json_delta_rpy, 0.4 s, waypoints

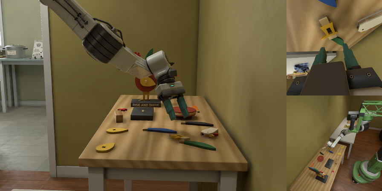R 831 47 890, 34 -47 -81, 86 51 6, 45. Base. Camera 767 -1060 1175, -6 98 -19, 100 6 0

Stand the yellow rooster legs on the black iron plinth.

{"arm": {"position": {"x": 3.2, "y": -9.5, "z": -53.9}, "rotation": {"roll": -5.8, "pitch": 8.2, "yaw": 7.0}}, "base": {"forward": 0.2, "left": 0.0, "turn_left": 0.0}}
